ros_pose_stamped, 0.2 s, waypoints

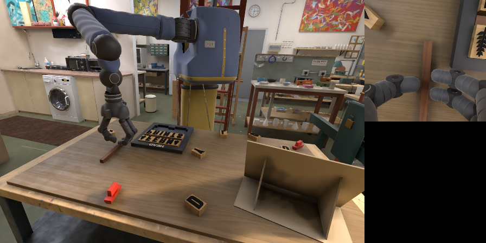R 636 -618 918, -1 0 -100, 44 90 -1, 15, tips 0 -20 158, 15 18 160, -15 18 160. Base. Camera 1319 -522 1266, -90 23 -36, 24 97 3
pose: {position: {x: 0.6357, y: -0.6179, z: 0.9183}, orientation: {x: -0.224, y: -0.975, z: 0.002, w: 0.004}}
gripper: {position: 0.0153}
thumb: {thumb_x: 0.0000, thumb_y: -0.0196, thumb_z: 0.1584}
index: {index_x: 0.0152, index_y: 0.0181, index_z: 0.1602}
middle: {middle_x: -0.0152, middle_y: 0.0183, middle_z: 0.1603}
base: {forward: 0.0000, left: 0.0000, turn_left: 0.000}

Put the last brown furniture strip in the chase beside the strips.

pose: {position: {x: 0.6351, y: -0.6167, z: 0.9125}, orientation: {x: -0.224, y: -0.975, z: 0.002, w: 0.000}}
gripper: {position: 0.0158}
thumb: {thumb_x: 0.0000, thumb_y: -0.0198, thumb_z: 0.1586}
index: {index_x: 0.0152, index_y: 0.0185, index_z: 0.1604}
middle: {middle_x: -0.0152, middle_y: 0.0187, middle_z: 0.1604}
